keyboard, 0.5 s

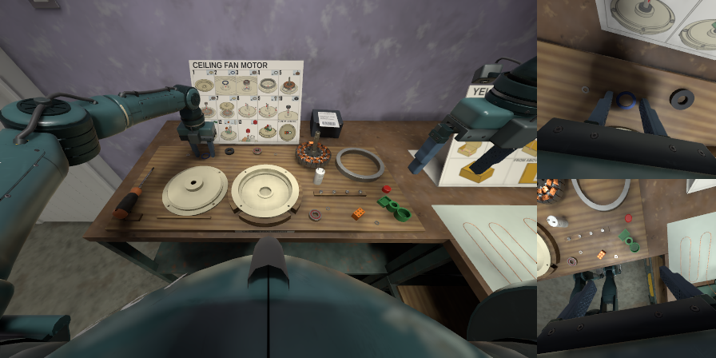R 339 236 243, 0 100 0, 100 0 0, 110. L -237 434 518, 0 100 1, 100 0 -1, 47. Base. Head 0 48. Camera 462, 0 74 67, 100 0 0

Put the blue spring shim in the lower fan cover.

L> x26
